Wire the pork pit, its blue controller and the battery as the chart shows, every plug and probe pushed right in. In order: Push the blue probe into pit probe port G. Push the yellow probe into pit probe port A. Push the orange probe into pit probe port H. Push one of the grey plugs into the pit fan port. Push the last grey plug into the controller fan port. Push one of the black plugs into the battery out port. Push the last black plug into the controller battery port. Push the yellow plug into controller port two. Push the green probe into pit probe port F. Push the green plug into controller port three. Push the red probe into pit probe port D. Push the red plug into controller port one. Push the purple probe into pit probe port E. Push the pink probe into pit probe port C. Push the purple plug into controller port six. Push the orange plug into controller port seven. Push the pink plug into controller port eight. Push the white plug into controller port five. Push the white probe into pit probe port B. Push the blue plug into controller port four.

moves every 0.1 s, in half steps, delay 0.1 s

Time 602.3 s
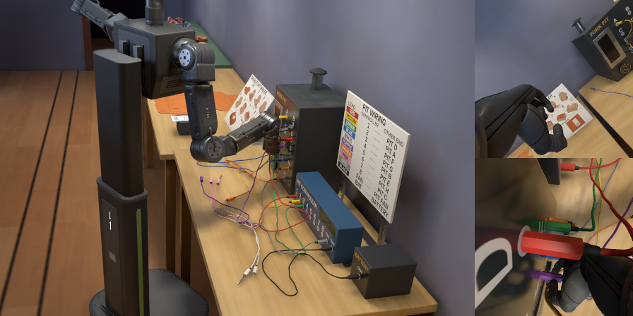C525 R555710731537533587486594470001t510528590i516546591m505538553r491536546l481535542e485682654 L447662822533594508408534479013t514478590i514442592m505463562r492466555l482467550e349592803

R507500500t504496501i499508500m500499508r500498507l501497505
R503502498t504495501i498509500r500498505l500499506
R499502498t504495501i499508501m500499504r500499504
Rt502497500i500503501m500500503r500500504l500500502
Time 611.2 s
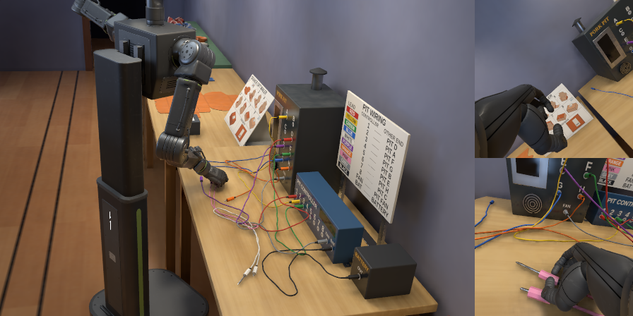C525 R496749721508586550599501483002t517528590i515548592m505537555r492533550l482533545e457675639 L447662822533594508408534479013t514478590i514442592m505463562r492466555l482467550e349592803

hold
hold
Rm500501499r499501499l500501499
R501500497500500500500
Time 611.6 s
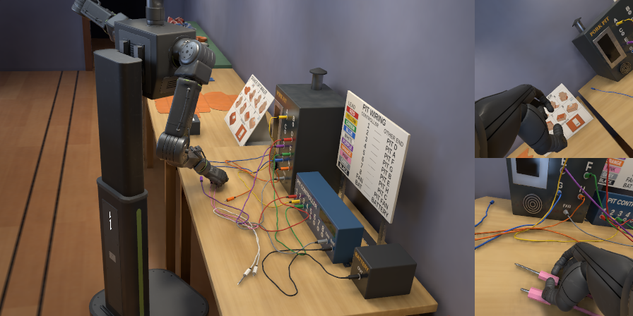C525 R496749722508586550599501483003t516527591i515548592m505537554r492534549l482534543e457675639 L447662822533594507408534479013t514478590i514442592m505463562r492466555l482467550e349592803

hold
hold
Rt500506497r500501499
Rt500504498i501496498
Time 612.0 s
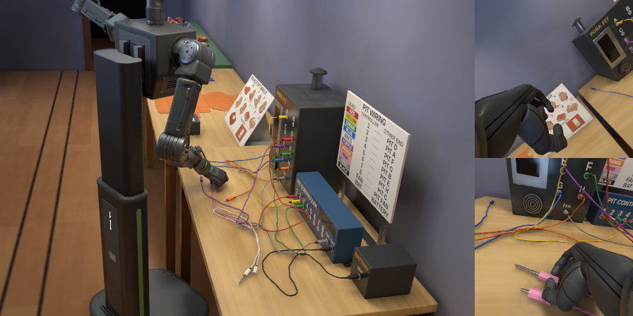C525 R496749722507587550599501483003t516527591i515548592m505538553r491535548l482535543e457675639 L447662822533594507408534479013t514478590i514442592m505463562r492466555l482467550e349592803

Rt500501499i500499499
Rt500499500i500501500r500499501
Rt500498500i500502500
Rt500497500i500503500
